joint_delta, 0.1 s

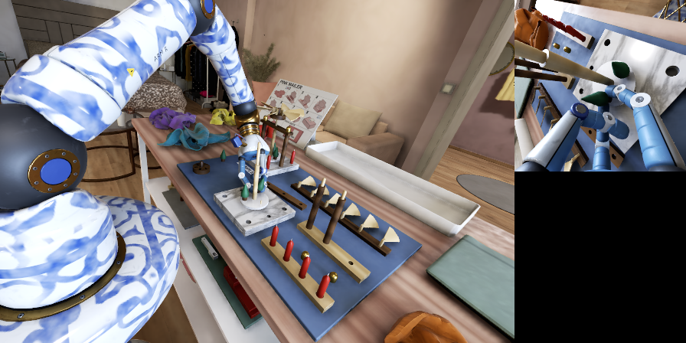R joints -34 50 -4 87 -30 78 -42, 484 102 69, -11 -70 -71, -2 72 -70, 25, tips 0 29 102, 17 7 148, -8 11 146. Torso joints 527. Base. Camera 129 -324 408, 54 70 -47, 82 -55 14

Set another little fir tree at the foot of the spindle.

R500493500502500504498497t500500499i498501499m506498497
